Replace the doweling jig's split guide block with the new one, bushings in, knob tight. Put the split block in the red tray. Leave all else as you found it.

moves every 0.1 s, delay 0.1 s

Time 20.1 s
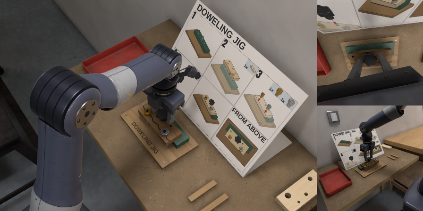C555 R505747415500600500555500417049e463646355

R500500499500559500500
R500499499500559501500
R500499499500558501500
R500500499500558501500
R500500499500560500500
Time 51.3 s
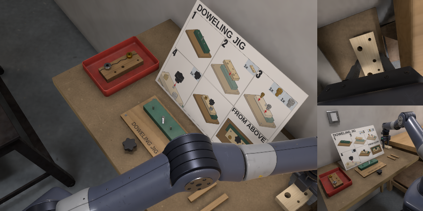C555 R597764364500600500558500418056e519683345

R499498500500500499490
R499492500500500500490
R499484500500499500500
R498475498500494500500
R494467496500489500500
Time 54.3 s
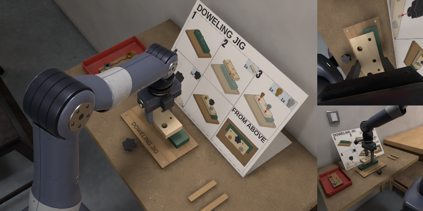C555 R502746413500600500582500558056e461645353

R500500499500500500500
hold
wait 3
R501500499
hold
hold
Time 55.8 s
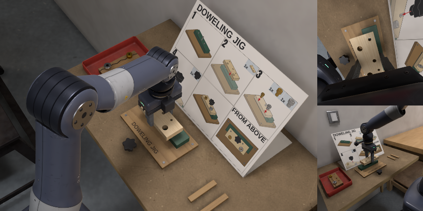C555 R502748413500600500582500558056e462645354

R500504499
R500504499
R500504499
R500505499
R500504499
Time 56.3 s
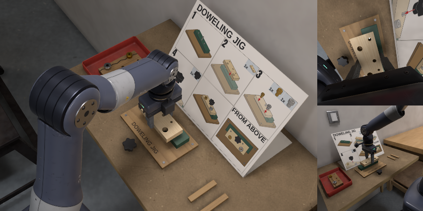C555 R502751413500600500582500558056e463646356

R500504500
R500504500
R500505499
R500505499
R500505499
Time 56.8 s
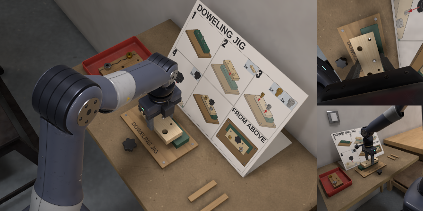C555 R502754413500600500582500558056e463647357

R500504500
R500504500
R500503499
hold
hold
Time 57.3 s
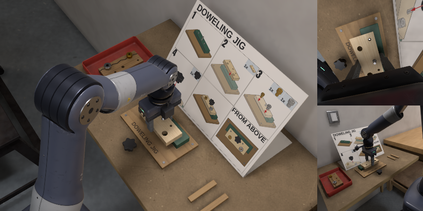C555 R502756413500600500582500558056e464647358

R500499499
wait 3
R500500500500500500516
hold
hold
R500499499
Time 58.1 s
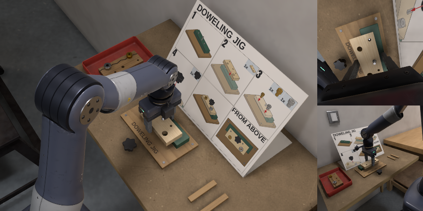C555 R502756413500600500581500558072e464647358

R500497499
R500491499
R499483501
R497476507
R491474519
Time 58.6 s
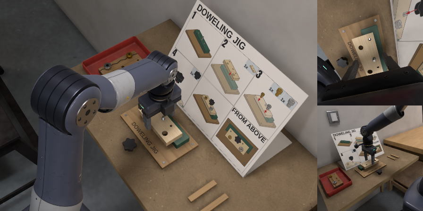C555 R502749415500600500582500558072e462646356

R483478537
R478485551
R476494556
R475498558
R476499558
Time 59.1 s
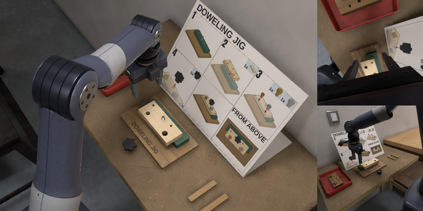C555 R490742441500600499582500558072e460652370

R477500559
R480500558
R482501558
R485503553
R489507544
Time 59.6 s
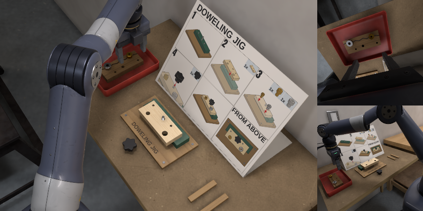C555 R479743473500600499582500558072e459669393

R494513528
R498514513
R499507504
hold
hold
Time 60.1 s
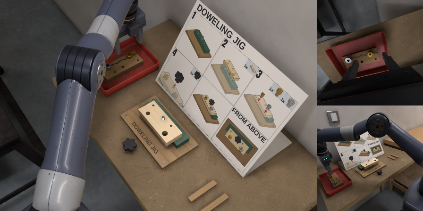C555 R477748482500600500582500558072e459678400

hold
hold
hold
R501499498
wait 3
R500511499500500500470
R499523499
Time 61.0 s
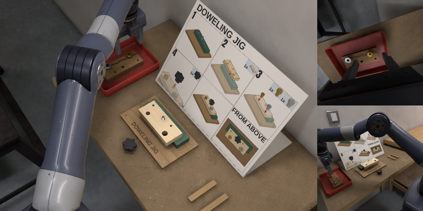C555 R477748482500600500582500558072e459678400

R499525499
R500518499
R500509499
hold
hold
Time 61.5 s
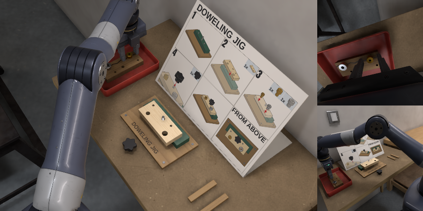C555 R477758482500600500582500558042e460680401

R500499499500500500460
R500499499500500500460
R500499499500500500462
hold
hold
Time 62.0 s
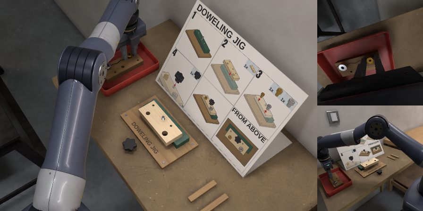C555 R477758482500600500582500558019e460681402

hold
R500498498
R500493498
R500488499
R500484499
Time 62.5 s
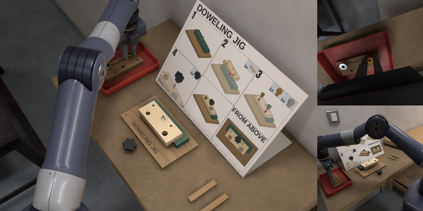C555 R477756482500600500582500558019e460680401

R500482499
R501476495
R502472489
R506471474
R510474459
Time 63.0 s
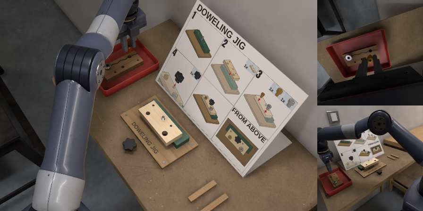C555 R479744476500600500582500558019e459672395

R513481449
R514490444
R515496442
R514498442
R514499442
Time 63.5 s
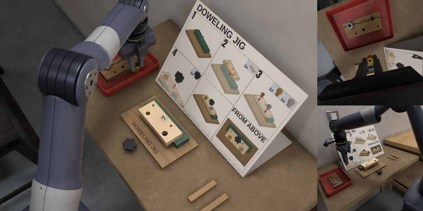C555 R486739447500600500582500558019e459653372

R515501442
R514503447
R511505456
R508510468
R504513482
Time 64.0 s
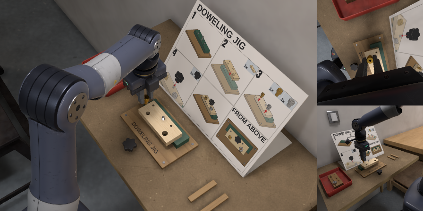C555 R493742421500600500582500558019e458645355

R502510493
R501505498
R500502499
hold
hold
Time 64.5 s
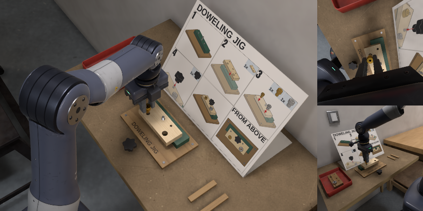C555 R493745419500600500582500558019e458645355

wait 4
R500500500
hold
hold
hold
R500500499
R501501499
R501503499
R501504499
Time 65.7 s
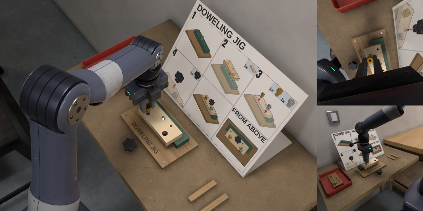C555 R494746420500600500582500558019e459645356

R500504499
R500504499
R500505499
R500505499
R500504499501500500500
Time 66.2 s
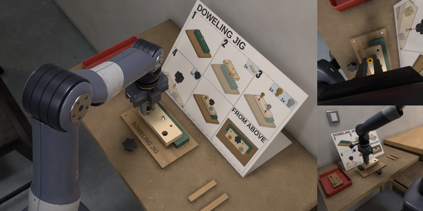C555 R494749420500600499582500558019e459646357

R500504500
R500504500
R500504499
R500503499
hold
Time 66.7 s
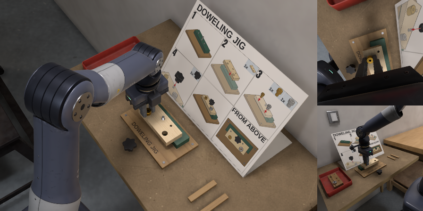C555 R494751420500600500582500558019e460646358

hold
R500500499500500500523
hold
hold
hold
hold
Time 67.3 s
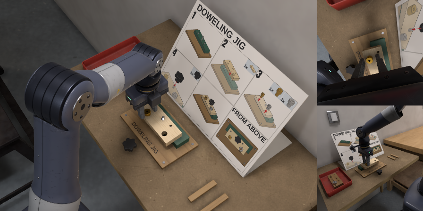C555 R494751420500600500582500558042e460646358

hold
R500498499
R500492499
R499485501
R494482509
R487483519
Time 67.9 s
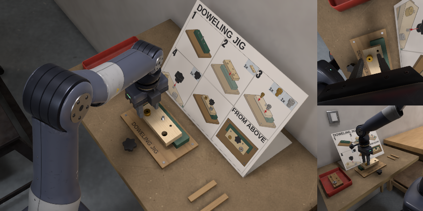C555 R493747420500600500582500558042e458645357

R477488533
R470493544
R466497549
R465499551
R465500552
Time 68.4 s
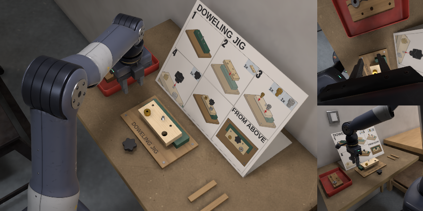C555 R478742442500600500582500558042e455651370

R466501550
R469504546
R473507540
R481511528
R490513515
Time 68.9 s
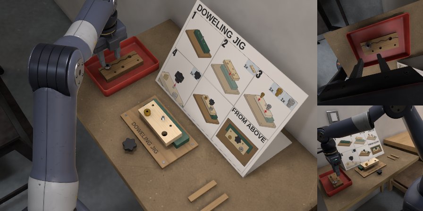C555 R462745467500600500582500558042e451663388

R497509505
hold
R500499499
hold
R500501499
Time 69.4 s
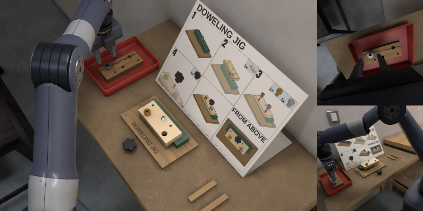C555 R460748470500600500582500558042e450664390

R500511498
R500521498
R501523499
R501518499
R500510498
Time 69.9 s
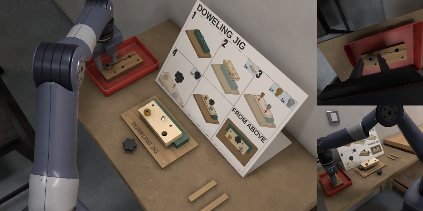C555 R460758470500600500582500558042e451667392

hold
hold
hold
R500499499500500500460
R500499499500500500460
R500499499500500500463
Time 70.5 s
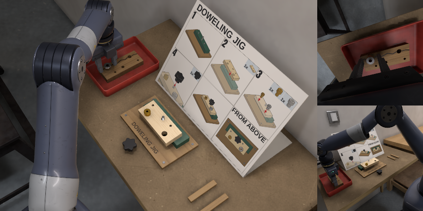C555 R460758469500600500582500558032e451667392

hold
hold
hold
R501498499
R501494499
R500488499
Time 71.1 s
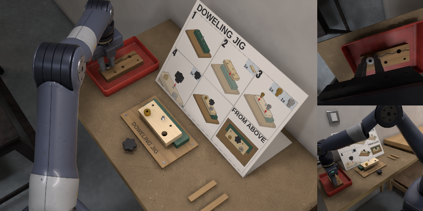C555 R460758469500600500582500558023e451667392

R500484499
R500482498
R502476495
R506471490
R515470477
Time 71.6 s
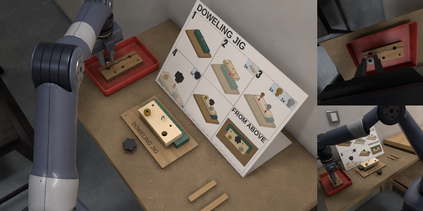C555 R461748468500600500582500558023e451662388

R524475462
R531482453
R533491450
R535497448
R534499448
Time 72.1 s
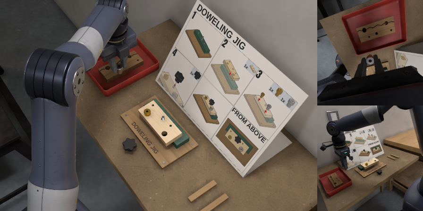C555 R476739446500600501582500558023e455650368

R535499447
R535499448
R534500448
R534500449
R531502453
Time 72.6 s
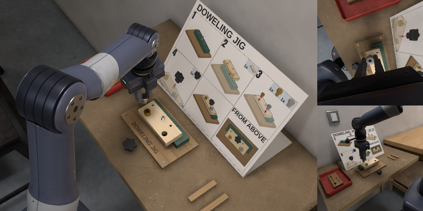C555 R495739418499600501582500558023e457643351

R527506460
R519510471
R511513483
R505511493
R502506499
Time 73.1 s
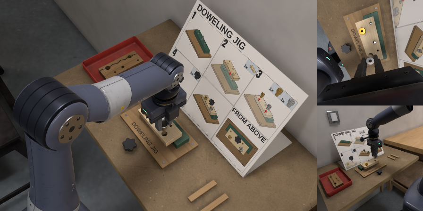C555 R505744402500600500582500558023e459643347

hold
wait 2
R500500499
R500502499
R500503499
R500504500
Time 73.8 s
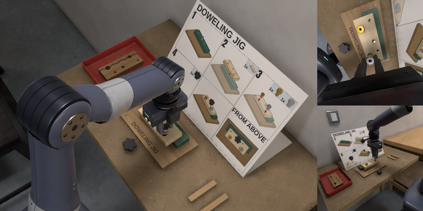C555 R506746402500600500582500558023e460643348

R500505500
R500505499
R500505499
R500505499
R500505499
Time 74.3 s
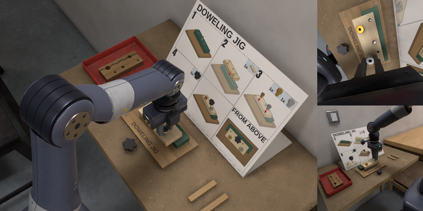C555 R506749403500600500582500558023e461644349

R500504499
R500504499
R500505499
R500505499
hold
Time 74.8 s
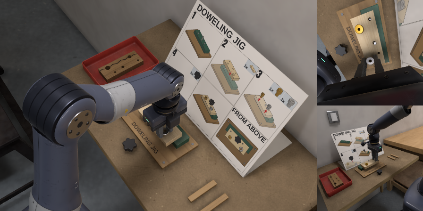C555 R506751403500600500582500558023e462644350

R500499499
hold
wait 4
R500500499500500500535
hold
hold
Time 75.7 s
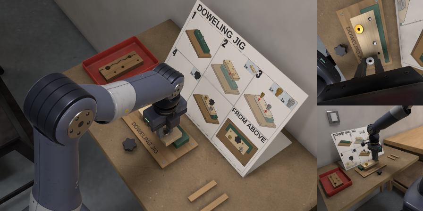C555 R506751403500600500582500558032e462644350

hold
hold
hold
R500498500
R500491499
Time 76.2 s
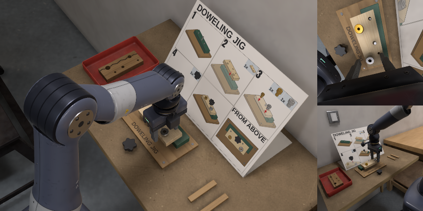C555 R506751403500600500582500558058e462644350

R498484499500497500500
R491482497500488500500
R481484496500478499500
R466491494500472499500
R456498492500469500500
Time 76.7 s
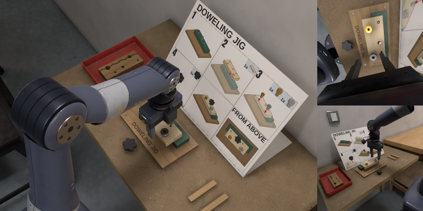C555 R500744401501600500566500575058e454641343

R456504491500469501500
R464509492500470501500
R476514495500471500500
R488515498501475500500
R497508499501487501500
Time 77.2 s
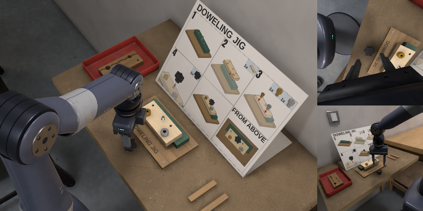C555 R481748398501600500514500599058e449640338

R500502499500496501500
hold
hold
R500513500
R501526500
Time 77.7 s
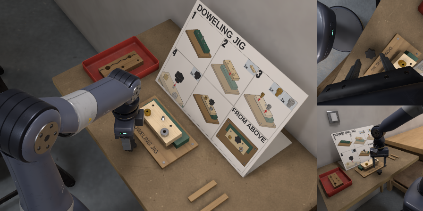C555 R481750398500600500507500600058e450640340

R501527499
R500520499
R500511499
hold
hold
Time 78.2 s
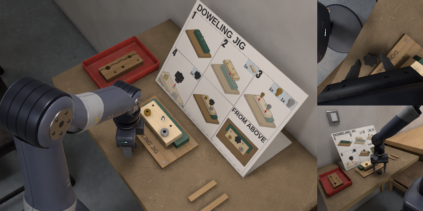C555 R481761398500600500507500600058e453642346

hold
R500500500500501499460
R500500500500500499460
R500500499500500500460
R500500499500500501460
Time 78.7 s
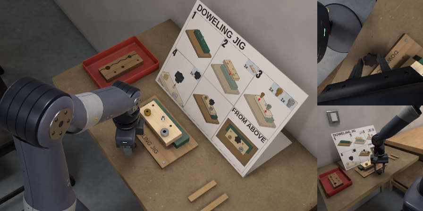C555 R481761398500600500507500600040e453642346

R500500499500500500490
R500500499500500500490
R500496500500500500490
R501490500
R500485499
